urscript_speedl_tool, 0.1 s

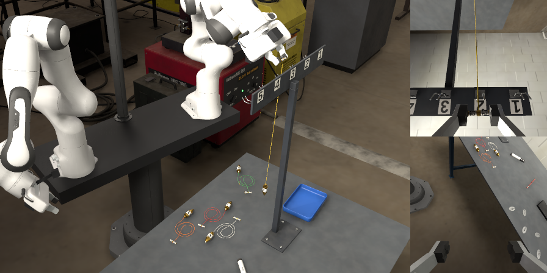R -511 1096 1156, 71 70 -2, 32 -35 -88, 80. L 237 618 1316, 61 61 -50, 63 0 77, 29. Camera 1259, 0 57 82, 100 -1 0

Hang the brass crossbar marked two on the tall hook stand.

speedl(in_tool([-0.001, 0.000, -0.001, 0.00, 0.00, 0.00]), a=5) # right
rq_move(0) # right
speedl(in_tool([0.000, -0.002, 0.000, 0.00, 0.00, 0.00]), a=5) # left
rq_move(254) # left
